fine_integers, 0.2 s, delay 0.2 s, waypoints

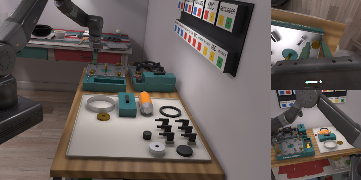R 716 4 81, 0 0 -100, 70 72 0, 33. Base. Camera -517 -817 532, 85 37 -39, 43 -90 10
71551,444,8059,-11796,-29075,56,3286,0,0,0

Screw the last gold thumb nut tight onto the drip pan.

71565,451,8141,-1997,-31331,-2,0,0,2,0
